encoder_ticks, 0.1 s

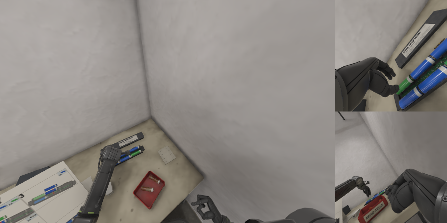R joints -48 15 -1 98 -28 57 101, 212 -137 84, 31 95 -8, 90 -26 34, 0, tips 17 37 68, 15 37 103, 5 36 63, -8 34 56, -19 33 50. L joints 6 12 -13 99 -23 -75 36, 506 274 55, -1 25 -97, -91 -41 -10, 20, tips 13 -23 104, 20 -56 105, 6 -56 106, -8 -34 56, -18 -33 50. Torso joints 825. Base. Camera 134 -13 703, 74 -11 -67, -15 -99 0
1504,2217,2037,3165,1725,2697,3197,0,17,37,68,15,37,103,5,36,63,-8,34,56,-19,33,50,2117,2183,1903,3170,1788,1197,2456,20,13,-23,104,20,-56,105,6,-56,106,-8,-34,56,-18,-33,50,825,0,0,2048

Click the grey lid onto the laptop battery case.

1504,2217,2037,3165,1725,2697,3197,0,17,37,68,15,38,104,5,36,63,-8,34,56,-19,32,50,2118,2181,1905,3168,1790,1207,2462,21,13,-21,104,20,-57,105,5,-57,105,-8,-34,56,-18,-33,50,825,0,0,2048
